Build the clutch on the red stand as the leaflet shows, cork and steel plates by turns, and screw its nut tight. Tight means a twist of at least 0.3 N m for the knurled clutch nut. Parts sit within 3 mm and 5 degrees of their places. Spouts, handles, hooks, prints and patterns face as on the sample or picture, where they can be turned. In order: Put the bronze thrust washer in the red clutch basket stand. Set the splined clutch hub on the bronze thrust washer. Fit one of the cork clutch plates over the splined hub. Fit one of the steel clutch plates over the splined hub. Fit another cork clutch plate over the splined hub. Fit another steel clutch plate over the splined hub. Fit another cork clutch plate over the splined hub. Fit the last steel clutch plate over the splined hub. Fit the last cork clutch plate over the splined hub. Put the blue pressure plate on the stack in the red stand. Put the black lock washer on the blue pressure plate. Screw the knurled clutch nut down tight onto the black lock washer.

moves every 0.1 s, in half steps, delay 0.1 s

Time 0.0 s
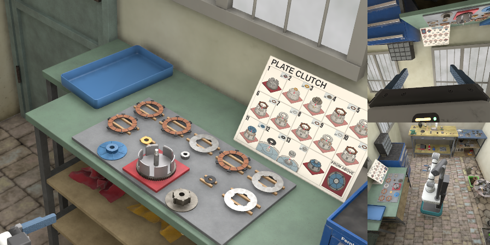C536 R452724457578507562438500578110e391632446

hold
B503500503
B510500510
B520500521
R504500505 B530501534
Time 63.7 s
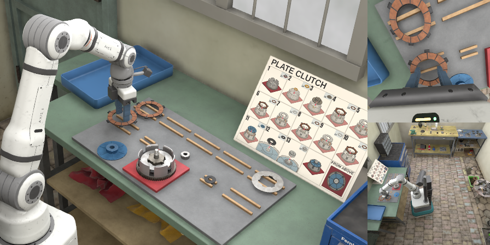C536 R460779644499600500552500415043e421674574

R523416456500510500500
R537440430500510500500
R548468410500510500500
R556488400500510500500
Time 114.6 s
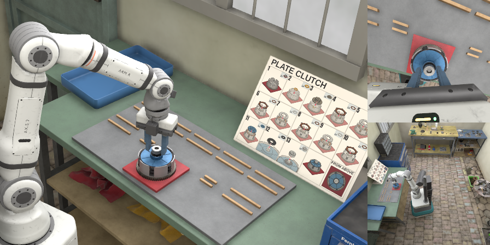C536 R490773589500600500599500486039e420669550

R500500500500382500500
R500500500500382500500
R500500500500382500500
R500500500500382500500
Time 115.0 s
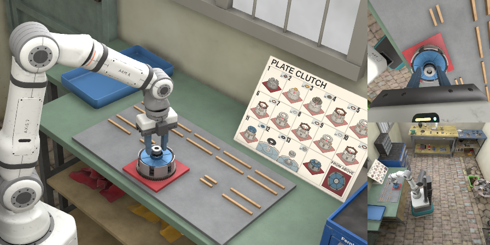C536 R490773589500600500577500564039e420669550

R500500500500382500500
R500500500500382500500
R500500500501382502500
R500498500501406502500
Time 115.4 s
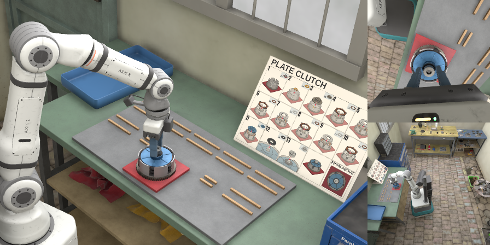C536 R490774589500600500504500600039e420669550

R500498500500450500500
hold
hold
hold
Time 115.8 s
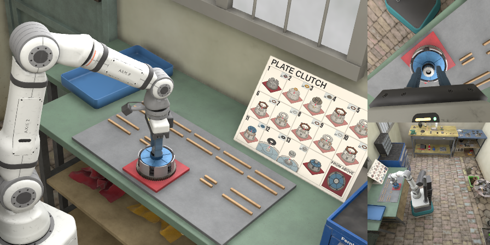C536 R490773589500600500472500596039e420669550

R500500500500500500461
hold
hold
hold
R500500500
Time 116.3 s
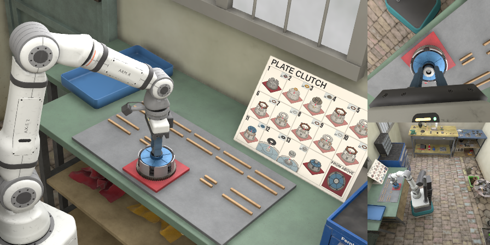C536 R490773589500600500472500596028e420669550

hold
R500500500500526500500
R500500500500570500500
R500500500500604500500
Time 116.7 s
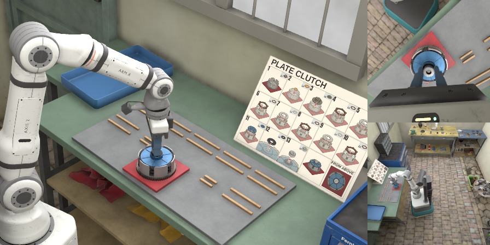C536 R490773589499600500493500600028e420669550

R500500500500616500500
R500500500500618500500
R500500497500618500500
R500500497500618500500
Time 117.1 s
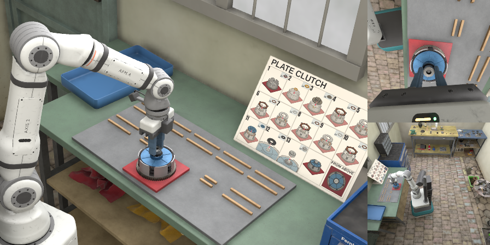C536 R490773589499600500568500573028e420669550

R500500497500618500500
R499500496500618500500
R499500496499620498500
R497500497499620498500
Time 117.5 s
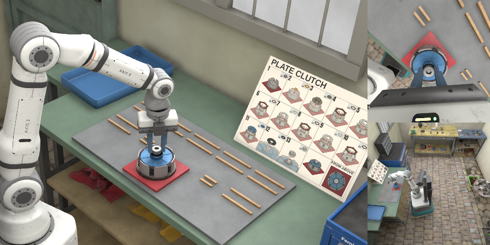C536 R491773589500600501600500498028e420669550

R496500495498618501500
R496500495498618501500
R495500497498618501500
R495500497498618501500
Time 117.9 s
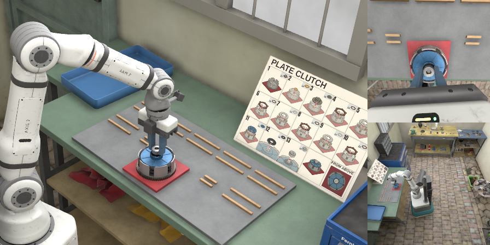C536 R491774589500600501566501425028e420669550

R495500497498618501500
R493500498498618501500
R493500498498620501500
R493500498498620501500
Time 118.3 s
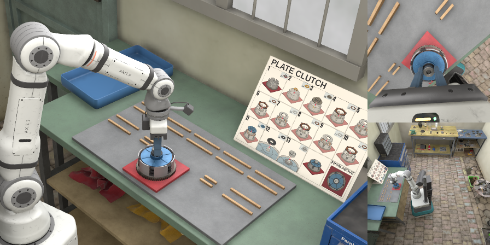C536 R491774589500600500489500401028e420669550

R494500500498618501500
R493500501500618503500
R493500501500618503500
R494500502501618502500
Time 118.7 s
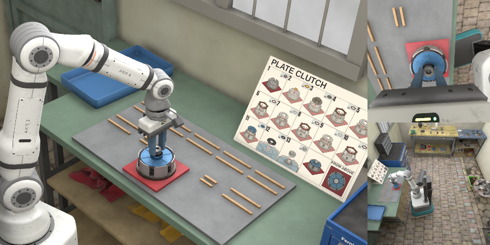C536 R491774589500600500419500442028e420669550

R494500502501618502500
R494500502501618502500
R497500503501618502500
R497500503500618500500
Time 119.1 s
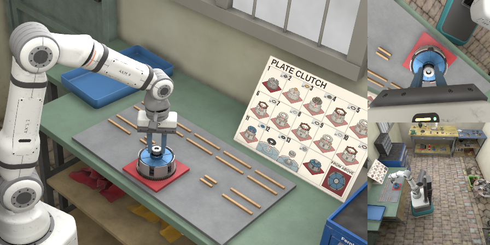C536 R491774589500600500402500521028e420669550

R497500503500618500500
R497500503500594500500
R498500501500550500500
hold
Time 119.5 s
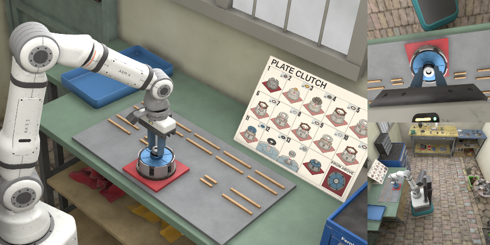C536 R490774589500600500433500574028e420669550

hold
hold
hold
R498500501500500500511
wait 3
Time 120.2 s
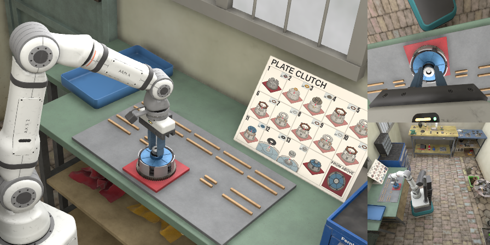C536 R490774589500600500434500575033e420669550

hold
hold
R500500500500474500500
R500500500501430502500
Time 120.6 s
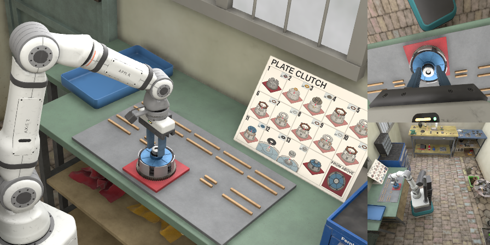C536 R490774589500600500433500574039e420669550

R500500500501396502500
R500500500500384500500
R500500500500382500500
R500500500500382500500
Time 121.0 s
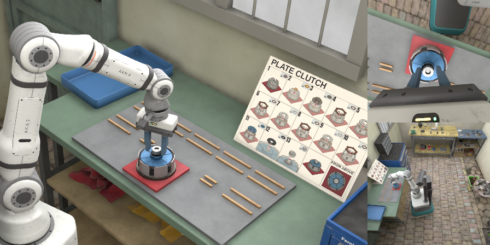C536 R490774589500600500401500512039e420669550

R502500499500382500500
R500498500500382500500
R500498500501382502500
R500500500501382502500
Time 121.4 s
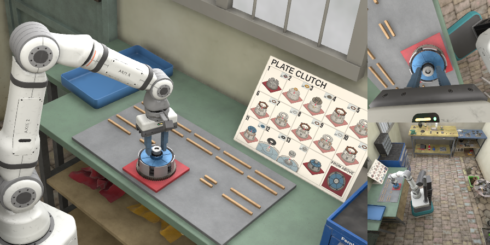C536 R490774589500600500424500435039e420669550

R500500500500382500500
R500500500500380500500
R500500500500380500500
R500500500500382500500
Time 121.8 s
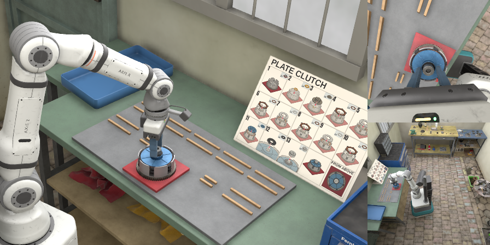C536 R490774589500600500498500400039e420669550

R500500500500382500500
R500500500500382500500
R500500500500382500500
R500500500500382500500
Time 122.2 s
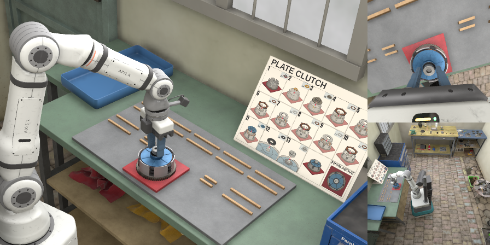C536 R490774589500600500572500431039e420669550

R500498500500382500500
R500500500500382500500
R500500500500382500500
R500500500500382500500
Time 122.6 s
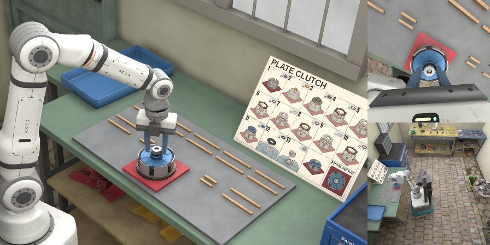C536 R490774589500600500600500507039e420669550

R500500500500382500500
R500500500500380500500
R500500500500380500500
R500498500500382500500
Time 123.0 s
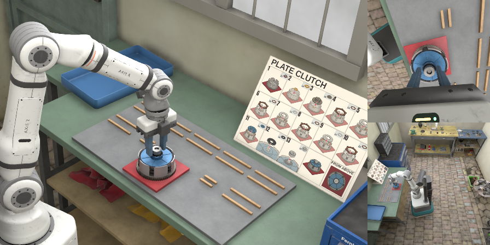C536 R490774589500600500561500579039e420669550

R500498500500382500500
R500500500500382500500
R500500500500406500500
R500500500500450500500
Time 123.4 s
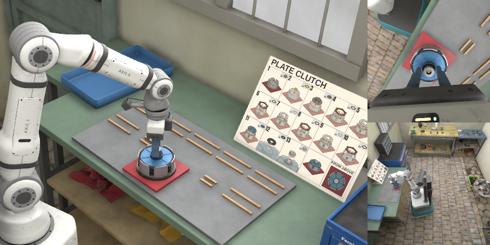C536 R490774589500600500484500599039e420669550

hold
hold
hold
R500500500500502500461
hold
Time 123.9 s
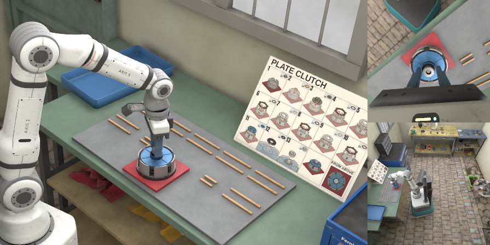C536 R490774589500600500471500596039e420669550

hold
hold
hold
hold
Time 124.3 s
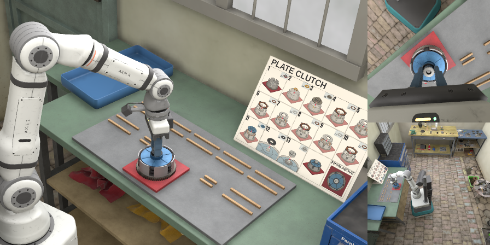C536 R490774589500600500472500596028e420669550

R500500500500524500500
R500500500500568500500
R500500500500604500500
R500500500500618500500
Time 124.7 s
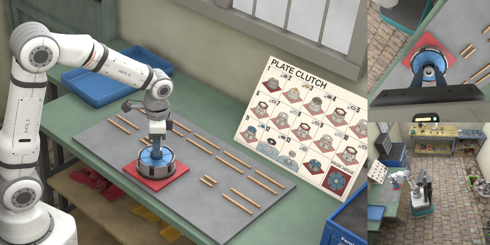C536 R490774589500600500512500599028e420669550

R500500500500618500500
R499500498500618500500
R499500498500618500500
R499500498500620500500
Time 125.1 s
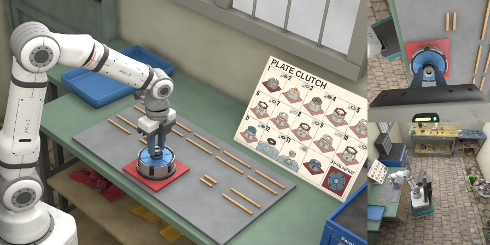C536 R490774589500600500582500558028e420669550

R497500497500620500500
R497500497500618500500
R497500497500618500500
R497500497500618500500
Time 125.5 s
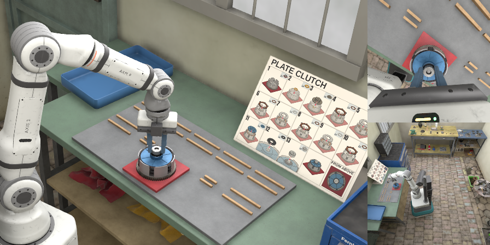C536 R491774589500600500598500478028e421669550

R496500495500620500500
R495500497498618501500
R495500497498618501500
R495500497498618501500
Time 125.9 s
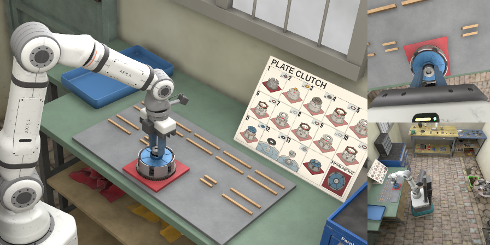C536 R491774589500600501549501413028e420669550

R493500498498620501500
R493500498498620501500
R494500500498618501500
R494500500498618501500
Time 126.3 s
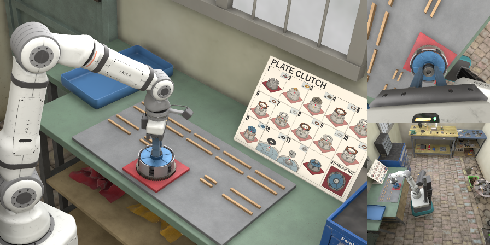C536 R491774589500600500468500405028e420669550

R494500500498618501500
R494500500500620503500
R494500502500620503500
R496500501500618503500
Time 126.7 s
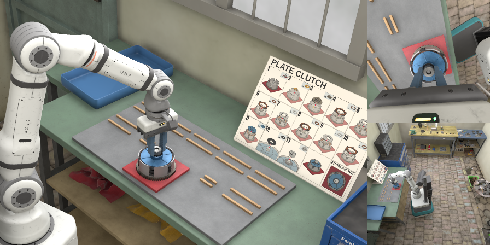C536 R491774589500600500408500460028e420669550

R496500501501618502500
R497500503501618502500
R497500503501618502500
R497500503501618502500
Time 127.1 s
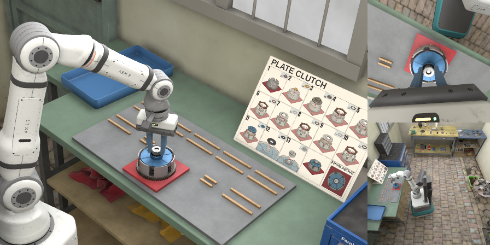C536 R490774589500600500409500541028e420669550

R498500501501594502500
R498500501501550502500
hold
hold
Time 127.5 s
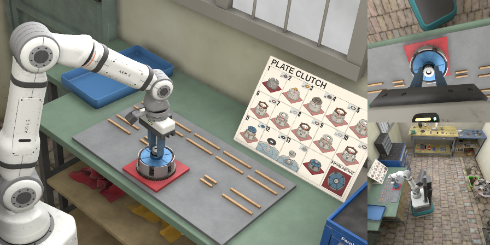C536 R490774589500600500434500575028e420669550

hold
hold
R498500501501500502511
hold
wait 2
